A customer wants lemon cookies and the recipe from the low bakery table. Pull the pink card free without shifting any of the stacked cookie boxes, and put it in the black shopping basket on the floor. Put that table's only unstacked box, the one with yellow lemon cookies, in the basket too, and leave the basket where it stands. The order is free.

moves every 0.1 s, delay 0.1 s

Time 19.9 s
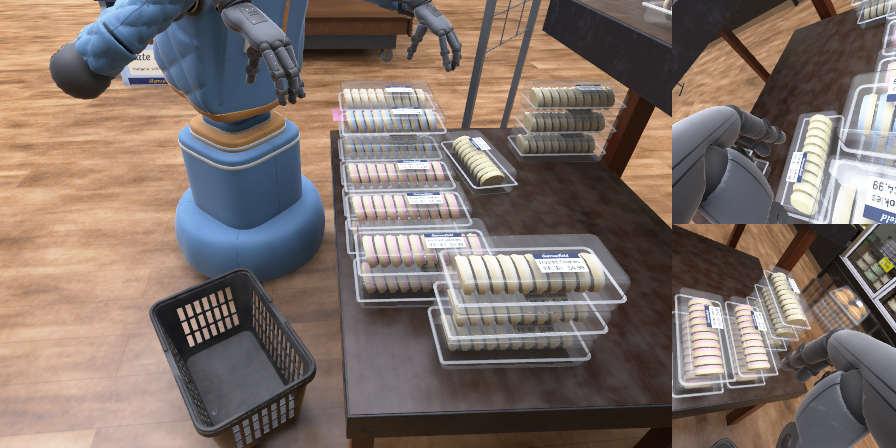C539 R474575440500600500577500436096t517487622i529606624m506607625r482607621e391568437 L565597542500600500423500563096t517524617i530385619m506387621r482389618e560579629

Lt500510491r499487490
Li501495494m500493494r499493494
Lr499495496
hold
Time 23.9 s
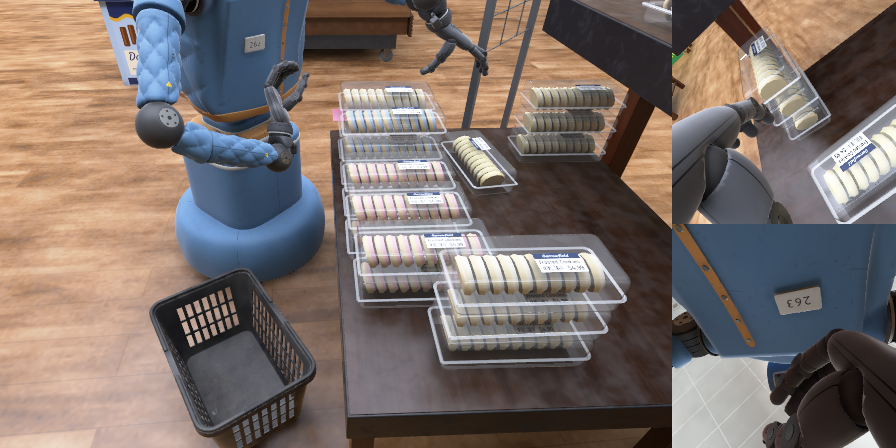C539 R480599522572440535431441542016t517530624i525563624m506563625r486564621e411603453 L581606538496600502401497486096t517537606i532370606m506369608r479369604e565570611

R508505514517505523500e488515515
R508505513517505523500e487516515
R509505512517505523500e487515515
R509506512517504523500e487514515
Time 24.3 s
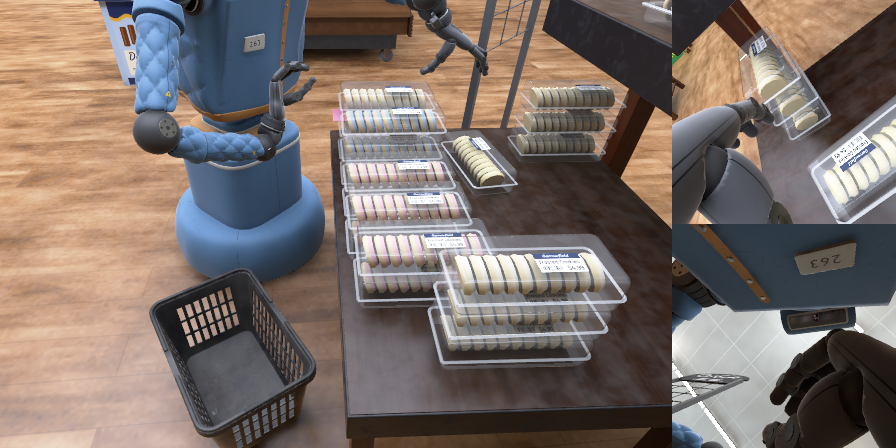C539 R484602526590460518456415529016t517530624i525563625m506563625r486564621e406608458 L581606538496600502401497486096t517537606i532370606m506369608r479369604e564570611

R507505511516503522500e488511515
R505505509514503520500e489510513
R504504507511502515500
R504503505508502511500
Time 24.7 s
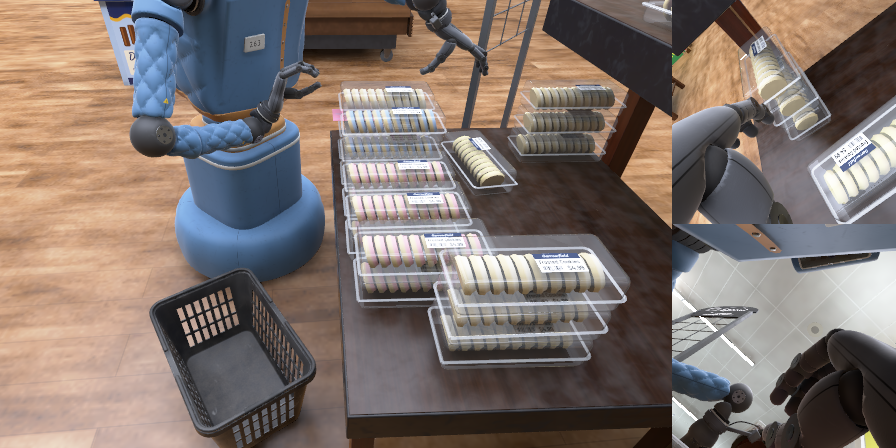C539 R488606531599492506491401507016t517530624i525563624m506563625r486564621e400614465 L581606538496600502401497486096t517537606i532370606m506369608r479369604e565570611

R502501503505501507500
hold
hold
hold
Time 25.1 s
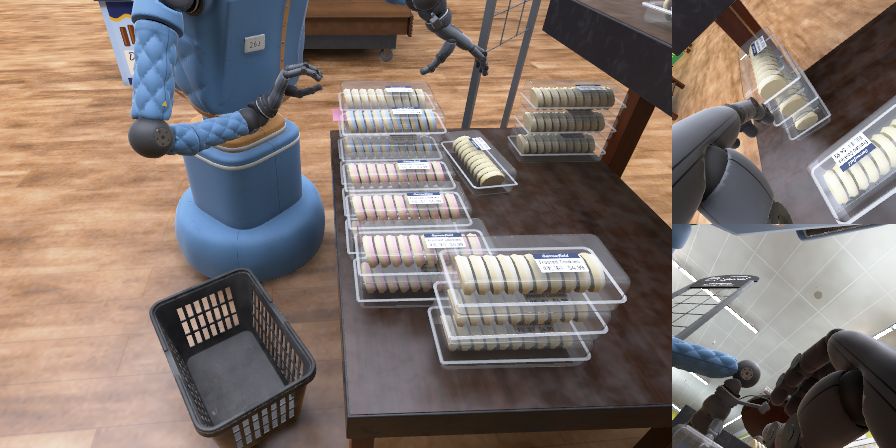C539 R489607532600500505500400500016t517530624i525563624m506563625r486564621e399615466 L581606538496600502401497486096t517537606i532370606m506369608r479369604e565570611

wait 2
R499498500 L499497501
hold
R499498500
hold
